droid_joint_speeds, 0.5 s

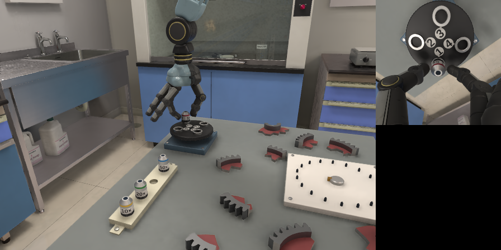R joints 35 66 12 91 -27 26 -43, 686 -310 99, -1 -1 -100, 79 61 -1, 36, tips 0 -30 176, 30 125 157, 0 29 178, -30 125 157. Torso joints 900. Camera 463 552 428, 22 -89 -39, -97 -23 -3

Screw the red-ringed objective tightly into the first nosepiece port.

[0.28, 0.08, 0.39, 0.00, -0.66, 0.16, -1.53, 0.76, 0.000, 0.000, 0.000, 0.000, 0.000, 0.000, 0.000, 0.000, 0.000, 0.000, 0.000, 0.000, 0.000]
